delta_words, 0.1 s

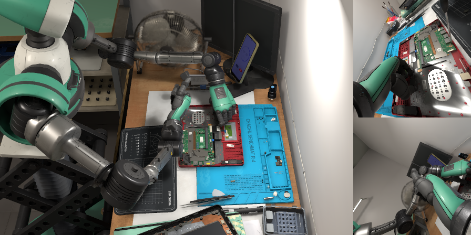R -88 1032 1276, -49 -35 80, 87 -13 48, 0, tips 54 100 77, 23 46 56, 6 44 53, -12 42 46, -29 40 43. L 75 1237 1296, 1 100 -1, -29 2 96, 1, tips 18 -35 107, 18 -59 108, 6 -43 74, -10 -40 66, -22 -39 60. Base. Camera 1246, -4 68 73, 100 6 0

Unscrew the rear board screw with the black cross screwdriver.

R left 4 down 2 near 6 ccw 10t501500500i500501499m500503499r500502499l500501499 L left 1 down 6 away 1 tipaway 1t500500499i499499500m500500500r500500500l500500500 B500500500
